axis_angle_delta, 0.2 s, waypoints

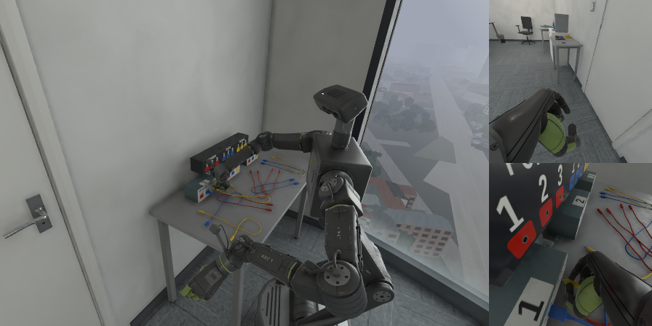R 578 -291 773, 46 1 -89, -41 -88 -22, 0, tips 18 36 106, 19 55 108, 6 44 64, -10 43 57, -22 42 51. L 475 427 901, 60 -22 -77, -35 -94 0, 11, tips 17 -28 106, 18 -66 108, 6 -43 74, -10 -40 66, -22 -39 60. Base. Camera 255 921 1609, 12 -88 -46, -99 -16 5

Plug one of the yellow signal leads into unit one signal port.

right position: 0.7 -0.5 0.1; rotation: -0.04 0.03 -1.00 0.8; thumb: 0.4 2.4 -1.7; index: 0.6 -2.3 -1.8; middle: 0.0 0.1 -0.1; ring: 0.0 0.0 0.0; little: 0.0 0.0 0.0
left position: 0.0 0.0 0.0; gripper: 1.2; thumb: 0.0 0.0 0.0; index: 0.0 0.0 0.0; middle: 0.0 0.0 0.0; ring: 0.0 -0.1 -0.1; little: 0.1 0.0 -0.1
base: 0.0 0.0 0.0
